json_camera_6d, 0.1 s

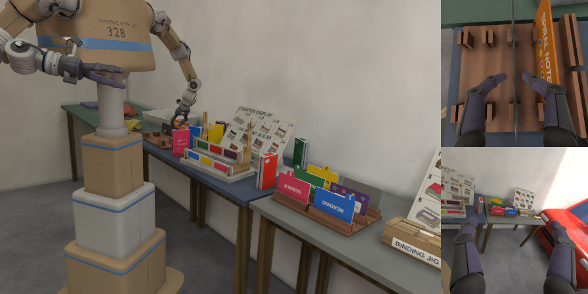R -272 -184 845, 95 18 25, 27 -8 -96, 126, tips 0 -74 146, 0 74 147. L -269 -139 1938, -39 65 65, 79 -13 60, 26, tips 0 22 146, 0 -21 146. Base. Camera 506, 5 -96 -28
{"right": {"position": [-0.272, -0.184, 0.845], "rotation": [0.151, -0.981, 0.122, 0.268, -0.078, -0.960], "gripper": 0.126, "thumb": [0.000, -0.074, 0.146], "index": [0.000, 0.074, 0.147]}, "left": {"position": [-0.269, -0.139, 1.938], "rotation": [-0.476, -0.751, 0.458, 0.788, -0.133, 0.601], "gripper": 0.026, "thumb": [0.000, 0.022, 0.146], "index": [0.000, -0.021, 0.146]}, "base": [0.000, 0.000, 0.000]}

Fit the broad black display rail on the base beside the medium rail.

{"right": {"position": [-0.272, -0.184, 0.846], "rotation": [0.150, -0.981, 0.122, 0.268, -0.079, -0.960], "gripper": 0.126, "thumb": [0.000, -0.074, 0.146], "index": [0.000, 0.074, 0.147]}, "left": {"position": [-0.278, -0.124, 1.953], "rotation": [-0.477, -0.750, 0.459, 0.790, -0.136, 0.598], "gripper": 0.026, "thumb": [0.000, 0.022, 0.146], "index": [0.000, -0.021, 0.146]}, "base": [0.000, 0.000, 0.000]}
